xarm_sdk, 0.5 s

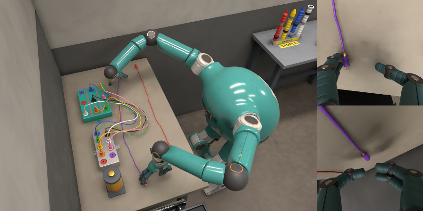R 531 -496 41, -29 -67 -68, 78 -58 23, 20, tips 0 -19 129, 12 18 130, -12 18 130. L 533 230 17, 8 -1 -100, -100 0 -8, 76, tips 0 19 130, 12 -74 147, -12 -73 147. Base. Camera 708 741 1162, -22 -61 -76, -94 33 0
right.set_servo_cartesian([531.3, -496.3, 41.1, 161.0, 44.1, 40.2])
right.set_gripper_position(136)
right.move_thumb(0.0, -19.0, 129.2)
right.move_index(11.5, 18.5, 130.1)
right.move_middle(-11.5, 18.3, 130.3)
left.set_servo_cartesian([533.4, 229.6, 17.4, -175.6, -0.6, -90.1])
left.set_gripper_position(510)
left.move_thumb(0.0, 18.8, 129.6)
left.move_index(11.5, -74.4, 146.9)
left.move_middle(-11.5, -73.5, 146.6)
base.move(0.0, 0.0, 0.0)

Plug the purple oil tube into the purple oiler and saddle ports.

right.set_servo_cartesian([531.5, -496.2, 41.1, 161.1, 44.1, 40.2])
right.move_thumb(0.0, -19.1, 129.2)
right.move_index(11.5, 18.5, 130.0)
right.move_middle(-11.5, 18.8, 130.5)
left.set_servo_cartesian([535.7, 229.7, 47.1, -175.7, -0.6, -90.1])
left.move_index(11.5, -73.9, 147.1)
left.move_middle(-11.5, -73.7, 146.5)
base.move(0.0, -0.1, 0.0)
